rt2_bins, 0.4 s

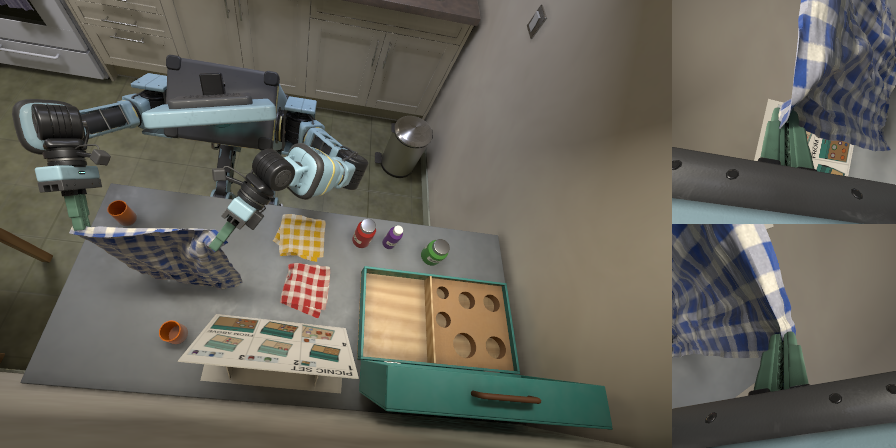R 649 -156 419, 80 23 -56, 58 -3 82, 3. L 655 125 410, 69 -51 -50, -59 -1 -81, 2. Base. Camera 912 316 1111, -44 9 -90, -7 99 13

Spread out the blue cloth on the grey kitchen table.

0 128 129 127 127 128 133 243 128 131 133 131 126 128 254 128 128 128
